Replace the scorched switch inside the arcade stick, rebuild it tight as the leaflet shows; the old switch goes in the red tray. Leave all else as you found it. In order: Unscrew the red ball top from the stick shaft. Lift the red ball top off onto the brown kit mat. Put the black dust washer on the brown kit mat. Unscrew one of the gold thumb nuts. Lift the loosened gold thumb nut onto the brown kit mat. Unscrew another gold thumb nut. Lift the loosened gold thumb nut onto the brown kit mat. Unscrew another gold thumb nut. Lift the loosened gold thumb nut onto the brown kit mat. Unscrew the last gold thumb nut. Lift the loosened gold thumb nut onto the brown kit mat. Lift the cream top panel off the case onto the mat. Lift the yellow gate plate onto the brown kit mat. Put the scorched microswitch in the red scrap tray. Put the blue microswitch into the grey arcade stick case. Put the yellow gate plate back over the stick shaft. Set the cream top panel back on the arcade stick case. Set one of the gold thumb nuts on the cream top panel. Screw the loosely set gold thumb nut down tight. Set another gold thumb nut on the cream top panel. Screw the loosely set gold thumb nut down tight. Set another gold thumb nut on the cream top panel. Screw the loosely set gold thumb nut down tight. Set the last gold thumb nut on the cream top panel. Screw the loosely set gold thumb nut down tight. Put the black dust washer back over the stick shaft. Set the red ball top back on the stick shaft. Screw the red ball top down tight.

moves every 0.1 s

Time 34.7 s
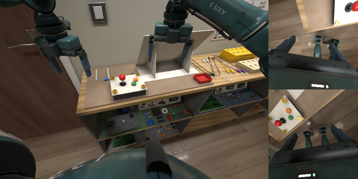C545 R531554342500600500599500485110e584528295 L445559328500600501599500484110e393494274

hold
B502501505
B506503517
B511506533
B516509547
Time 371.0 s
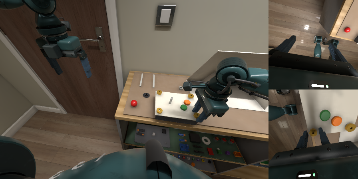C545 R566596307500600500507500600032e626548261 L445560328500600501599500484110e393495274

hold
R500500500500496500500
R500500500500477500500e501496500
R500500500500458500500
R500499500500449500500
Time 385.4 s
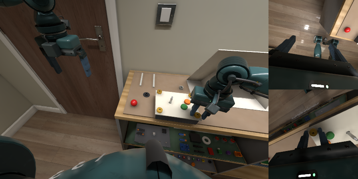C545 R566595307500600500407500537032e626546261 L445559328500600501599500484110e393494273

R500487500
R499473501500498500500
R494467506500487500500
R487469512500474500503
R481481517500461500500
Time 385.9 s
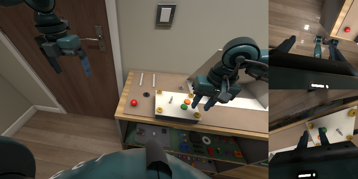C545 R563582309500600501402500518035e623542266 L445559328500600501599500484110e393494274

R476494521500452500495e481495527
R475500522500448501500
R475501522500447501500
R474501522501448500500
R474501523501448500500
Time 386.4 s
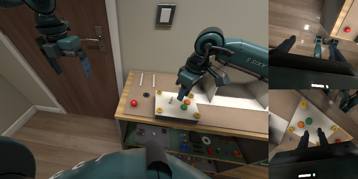C545 R549581321500600500430500429030e611541280 L445559328500600501599500484110e393494274

R475501523501447501500
R475501522500447501500
R474500522501447500500
R474500522501448500500
R475500522501448501500
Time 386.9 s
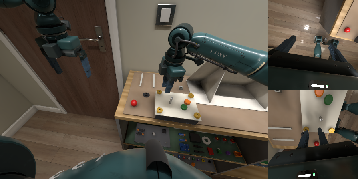C545 R534582333500600500523500403030e596541291 L445559328500600501599500484110e393494274

R475501522501447501500
R475501523501447500500
R475502522501448500500
R476509520501452500500
R480520517500459501500
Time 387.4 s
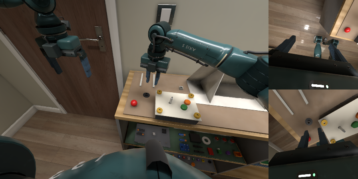C545 R520584345500600500593500464030e579540298 L445559328500600501599500484110e393494274

R489532510500476500500
R497538503501492500500
R500536499
R500529499
R500516500
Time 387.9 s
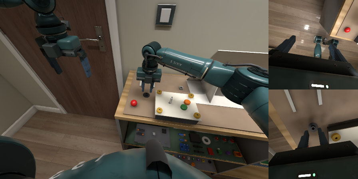C545 R517600347500600500599500485030e575549298 L445559328500600501599500484110e393494274

hold
hold
hold
R500506500
R500512500
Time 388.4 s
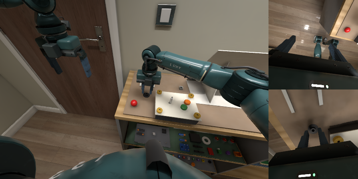C545 R518604347500600500599500485030e575550298 L445559328500600501599500484110e393494274

R500512500
R499507500
hold
R500501500
R501500500500500500484
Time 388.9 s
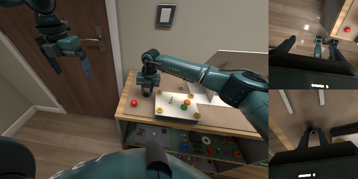C545 R517607347500600500599500485030e575551298 L445559328500600501599500484110e393494274

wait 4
R500500500500500500496
hold
hold
R500487500
R500472500
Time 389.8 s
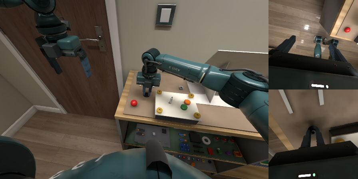C545 R518605347500600500599500485017e575550298 L445559328500600501599500484110e393494274

R502462498
R506459494
R517463484
R529470473
R537476465
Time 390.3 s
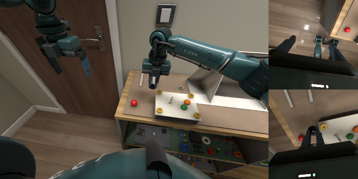C545 R523587342500600501599500485017e586541296 L445559328500600501599500484110e393494274

R540480462
R538488464
R531496470
R518509482
R506518494
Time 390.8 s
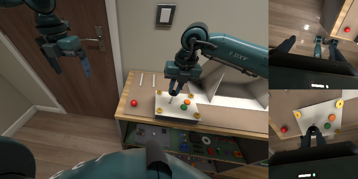C545 R542581324499600501599501485017e606541285 L445559328500600501599500484110e393494274

R501514499
hold
hold
hold
hold
R499502501
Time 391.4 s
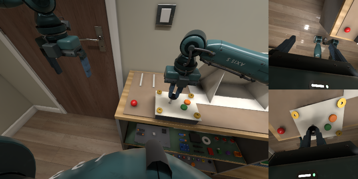C545 R543584324500600500599500485017e606542284 L445559328500600501599500484110e393494274

R499504501
R500506500
R500506500
R500505500
R500505500
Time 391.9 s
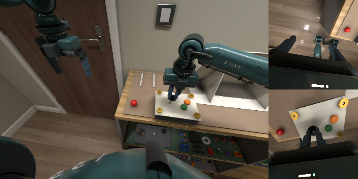C545 R542587324500600500599500485017e606544284 L445559328500600501599500484110e393494274

R500505500
R500505500
R500505500
R500505500
R500505500
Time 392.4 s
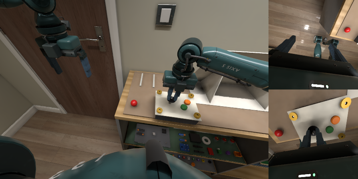C545 R542590324500600500599500485017e606545284 L445559328500600501599500484110e393494274

R500505500
R500505500
R500506500
R500506500
R500505500
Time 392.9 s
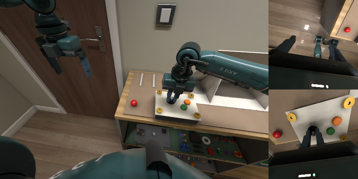C545 R542593324500600500599500485017e606546284 L445559328500600501599500484110e393494274

R500505500
R500505500
R500505500
R500505500
hold
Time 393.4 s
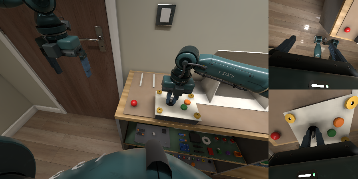C545 R542596324500600500599500485017e606548284 L445559328500600501599500484110e393494274

R500500500
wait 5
R500500500500500500514
R500500500500500500513
hold
hold
hold
hold
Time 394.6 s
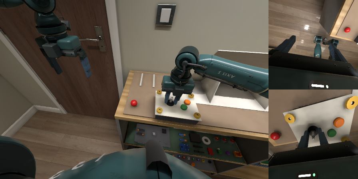C545 R542596324500600500599500485030e606548284 L445559328500600501599500484110e393494274

R500488500
R500476500
R499467500
R497466501500500500516
R483475503
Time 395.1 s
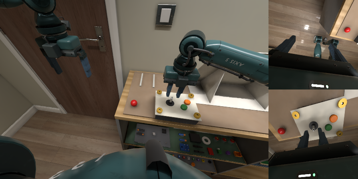C545 R542583324499600500599501485035e605542285 L445559328500600501599500484110e393494274

R468489505
R457506506
R453519507
R452524507
R452524507500500500500
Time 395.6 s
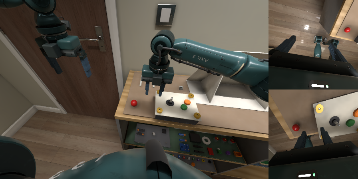C545 R522585327500600500599500485046e587543295 L445559328500600501599500484110e393494274

R455524507
R459524506
R471523504
R484519502
R494511501
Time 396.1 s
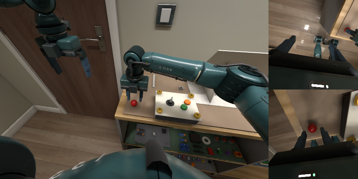C545 R501599330500600500599500485046e570548299 L445559328500600501599500484110e393494274

hold
R500500501
hold
R500501500
R500506500
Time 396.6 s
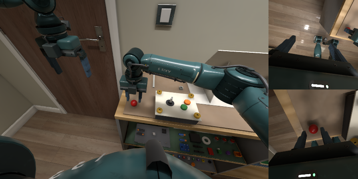C545 R500600330500600500599500485046e569549299 L445559328500600501599500484110e393494274

R500513501
R500515501
R500514500
R500510499
R500506500
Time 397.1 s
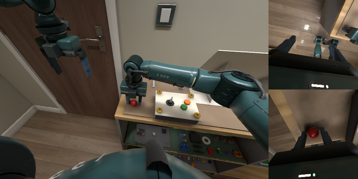C545 R500606330500600500599500485046e569552299 L445559328500600501599500484110e393494274

hold
hold
R500500500500500500483
hold
hold
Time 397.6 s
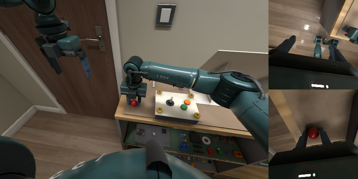C545 R500607330500600500599500485040e569552299 L445559328500600501599500484110e393494274

hold
hold
hold
R500488500500500500495
R503474500
R513465498500498500500
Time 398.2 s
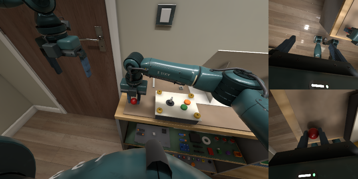C545 R501601330500600500599500485033e570549299 L445559328500600501599500484110e393494274

R525464496500496500500
R537467495500494500500
R546471493499492500500
R550473492499491500500
R550474492500491499500
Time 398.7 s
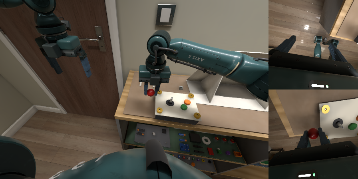C545 R522584327499600500600501497033e589541294 L445559328500600501599500484110e393494274

R549476493500491499500e538483480
R546480494499491500500e534481479
R533494495499494500500e525491483
R519509497500497499500
R508518499
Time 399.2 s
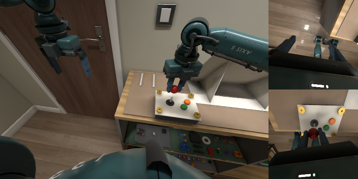C545 R542578324500600500599500510033e605536285 L445559328500600501599500484110e393494274

R502519499
R500512500500500500500
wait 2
R500500500
hold
R500502500
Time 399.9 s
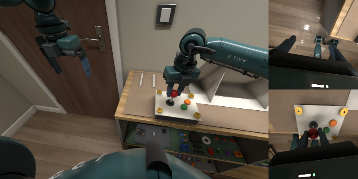C545 R542583324500600500599500511033e606538285 L445559328500600501599500484110e393494274

R500504500
R500505500
R500505500
R500505500
R500505500
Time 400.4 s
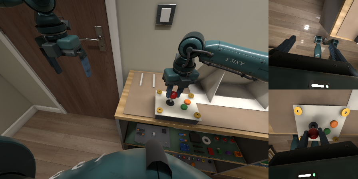C545 R542586324500600500599500510033e606540284 L445559328500600501599500484110e393494274

hold
hold
R500500500
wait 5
R500500500500522500500
R500500500500544500500
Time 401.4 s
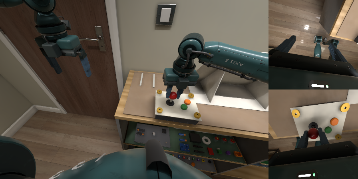C545 R542586324500600500599500487033e606540284 L445559328500600501599500484110e393494274

R500500500500551500500
R500500500500552500500
R500500500500552500500
R500500500500552500500
R500500500500552500500
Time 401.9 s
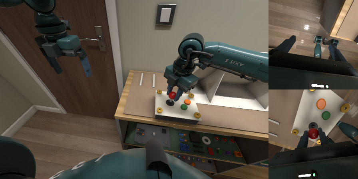C545 R542586324500600500544500410033e606540284 L445559328500600501599500484110e393494274

R500500500500552500500e500498500
R499500500500553500500
R499500500500553500500
R500500500500552500500
R500500500500552500500e501497499
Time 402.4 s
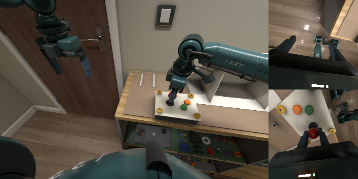C545 R542587324500600500457500410033e606540284 L445560328500600501599500484110e393494274

R500500500500552500500
R500500500500552500500
R500500500500552500500
R500500500500552500500
R500500500500553500500
